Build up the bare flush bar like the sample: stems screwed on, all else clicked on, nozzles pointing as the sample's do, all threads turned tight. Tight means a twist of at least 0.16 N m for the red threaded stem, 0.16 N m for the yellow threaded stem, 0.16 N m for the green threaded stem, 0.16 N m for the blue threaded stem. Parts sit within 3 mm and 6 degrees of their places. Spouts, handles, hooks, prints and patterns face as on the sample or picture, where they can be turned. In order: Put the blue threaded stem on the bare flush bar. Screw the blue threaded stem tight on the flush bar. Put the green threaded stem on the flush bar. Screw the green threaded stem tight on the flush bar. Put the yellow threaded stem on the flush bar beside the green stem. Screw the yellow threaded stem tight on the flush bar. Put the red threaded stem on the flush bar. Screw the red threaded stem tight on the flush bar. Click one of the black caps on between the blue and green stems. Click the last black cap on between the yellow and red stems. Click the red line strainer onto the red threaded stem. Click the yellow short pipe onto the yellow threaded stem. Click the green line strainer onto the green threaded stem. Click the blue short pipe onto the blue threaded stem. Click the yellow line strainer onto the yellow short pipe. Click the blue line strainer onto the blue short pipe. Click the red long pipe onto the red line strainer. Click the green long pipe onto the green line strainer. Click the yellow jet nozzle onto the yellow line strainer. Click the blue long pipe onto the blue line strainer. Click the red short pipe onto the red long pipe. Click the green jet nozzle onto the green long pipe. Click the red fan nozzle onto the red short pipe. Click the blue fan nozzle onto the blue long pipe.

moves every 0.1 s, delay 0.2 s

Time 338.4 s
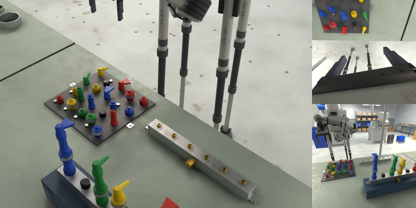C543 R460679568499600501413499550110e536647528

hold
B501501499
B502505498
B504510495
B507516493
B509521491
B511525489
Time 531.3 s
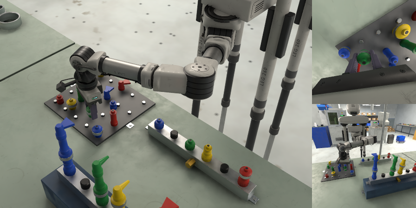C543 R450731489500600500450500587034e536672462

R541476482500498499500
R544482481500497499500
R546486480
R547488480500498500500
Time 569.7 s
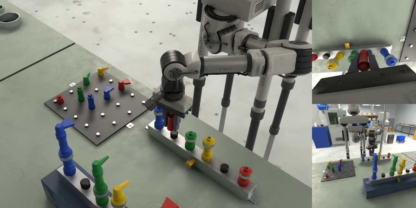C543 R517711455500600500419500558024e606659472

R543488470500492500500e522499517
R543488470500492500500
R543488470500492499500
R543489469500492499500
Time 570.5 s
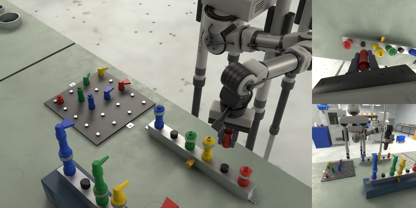C543 R555701429500600501407499536024e623659484

R522500485500496500500
R511502492
hold
R500500500
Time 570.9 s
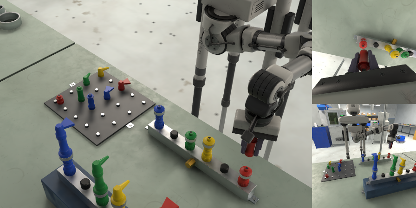C543 R570699419500600500404499527024e625660486

hold
R500501500
R499508501
R499517502
R499526502
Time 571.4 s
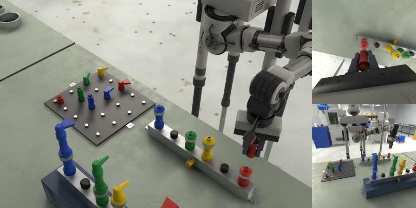C543 R570700418500600500404500527024e626660486

R499530501e505510501
R500526501e504508501
R500518500
R500512500
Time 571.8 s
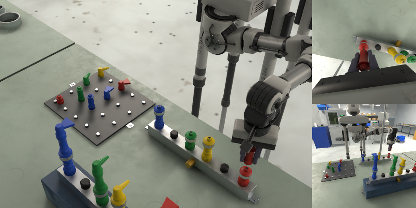C543 R570710419500600500404500527024e628664487

R500510500
R500511500
R500514501
R500516502
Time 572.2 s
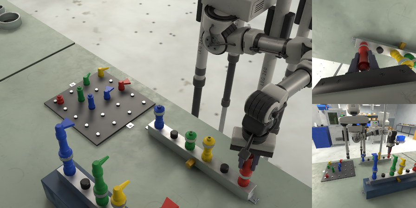C543 R570716419500600499404500527024e628667487

R500522502
R500523502
hold
hold
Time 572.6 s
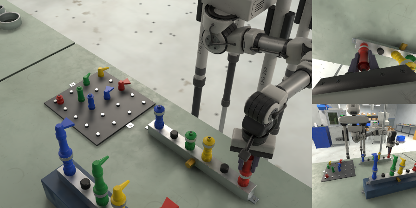C543 R570717419499600499404500527024e629668486

R500515502
R500508502
R500503502
R500498502
R500497502
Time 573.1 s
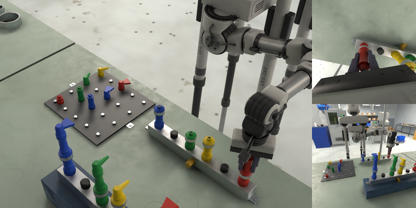C543 R570717419499600499404500527024e629668486

hold
hold
R500497502501500499517
hold
hold
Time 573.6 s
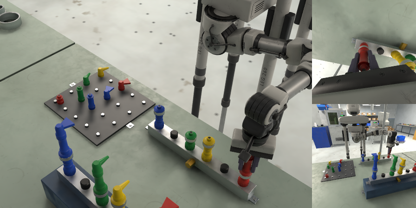C543 R570717419499600500404499527024e629668487

hold
hold
hold
R500495500
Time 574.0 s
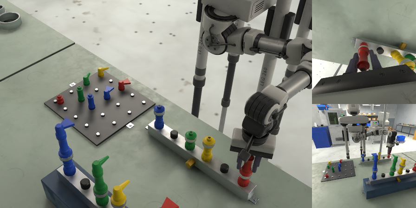C543 R570716419499600500404499527032e629667487

R500484500
R500470500
R500456499
R498451501
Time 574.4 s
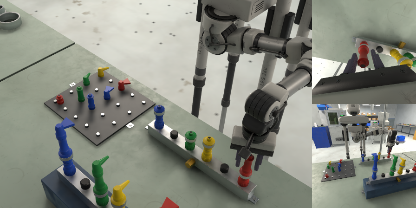C543 R570713419500600500404500527041e628666486

R494453504500502500500
R487462510500503500500
R477472518500504500500
R467483525500505500500
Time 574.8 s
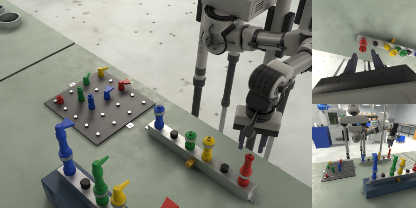C543 R569696419500600500404500528041e624657487

R459493530500505500500e492497494
R456501533500505500500
R455506533500505500500
R456509533500505500500e487502488
